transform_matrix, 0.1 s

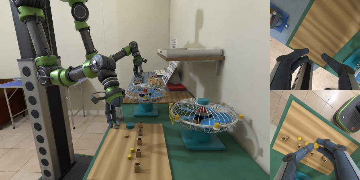R 543 -378 121, 0 0 -100, -75 67 -1, 5, tips 0 -11 145, 12 12 147, -12 11 146. L 466 360 183, 0 0 -100, 65 -76 0, 32, tips 0 25 145, 12 -24 146, -12 -24 146. Base. Camera 764 -911 407, -24 94 -25, 97 24 -3
right matrix: -0.667 -0.745 0.004 0.543 -0.745 0.667 -0.005 -0.378 0.001 -0.006 -1.000 0.121; gripper: 0.005; thumb: 0.000 -0.011 0.145; index: 0.012 0.012 0.147; middle: -0.012 0.011 0.146
left matrix: 0.758 0.652 0.000 0.466 0.652 -0.758 0.000 0.360 0.000 0.000 -1.000 0.183; gripper: 0.032; thumb: 0.000 0.025 0.145; index: 0.012 -0.024 0.146; middle: -0.012 -0.024 0.146
base: 0.000 0.000 0.000

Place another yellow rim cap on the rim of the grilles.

right matrix: -0.620 -0.784 -0.004 0.544 -0.784 0.620 0.000 -0.307 0.003 0.003 -1.000 0.151; gripper: 0.000; thumb: 0.000 -0.002 0.141; index: 0.012 0.002 0.143; middle: -0.012 0.004 0.143
